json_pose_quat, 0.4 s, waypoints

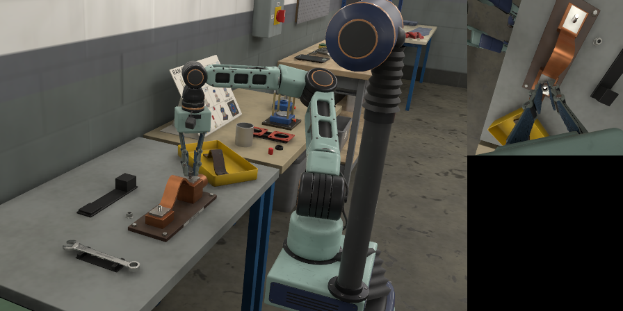R 437 -141 110, 0 0 -100, 81 59 0, 16. Base. Camera -135 1114 704, 31 -88 -37, -93 -36 7
{"arm": {"position": [0.437, -0.141, 0.110], "rotation": [0.002, -0.453, -0.892, -0.001], "gripper": 0.016}, "base": [0.000, 0.000, 0.000]}

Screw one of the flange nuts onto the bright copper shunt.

{"arm": {"position": [0.438, -0.142, 0.105], "rotation": [0.001, -0.540, -0.842, -0.001], "gripper": 0.009}}
